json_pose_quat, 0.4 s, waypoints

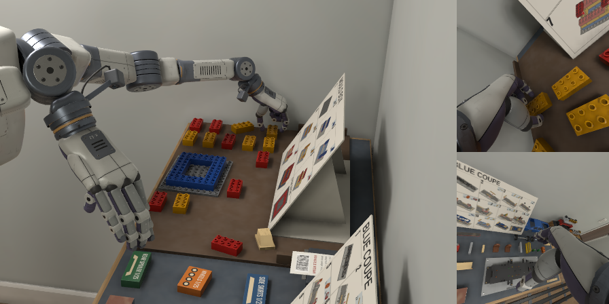R 621 -65 1223, 0 0 -100, 100 0 0, 96, tips 15 -12 123, 21 106 124, 4 106 125, -13 107 122, -28 104 102. L 202 925 894, -11 18 -98, -84 -55 0, 27, tips 15 -17 124, 15 -76 125, 6 -43 74, -10 -40 66, -22 -39 60. Base. Camera 1239 -588 1742, -56 70 -45, 77 63 2
{"right": {"position": [0.621, -0.065, 1.223], "rotation": [0.000, -0.707, -0.707, 0.000], "gripper": 0.096, "thumb": [0.015, -0.012, 0.123], "index": [0.021, 0.106, 0.124], "middle": [0.004, 0.106, 0.125], "ring": [-0.013, 0.107, 0.122], "little": [-0.028, 0.104, 0.102]}, "left": {"position": [0.202, 0.925, 0.894], "rotation": [0.051, -0.874, 0.474, 0.092], "gripper": 0.027, "thumb": [0.015, -0.017, 0.124], "index": [0.015, -0.076, 0.125], "middle": [0.006, -0.043, 0.074], "ring": [-0.010, -0.040, 0.066], "little": [-0.022, -0.039, 0.060]}, "base": [0.000, 0.000, 0.000]}

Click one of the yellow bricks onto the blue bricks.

{"left": {"position": [0.201, 0.926, 0.888], "rotation": [0.052, -0.874, 0.474, 0.092], "gripper": 0.017, "thumb": [0.015, -0.025, 0.125], "index": [0.015, -0.070, 0.125], "middle": [0.006, -0.043, 0.075], "ring": [-0.011, -0.040, 0.066], "little": [-0.021, -0.039, 0.060]}}
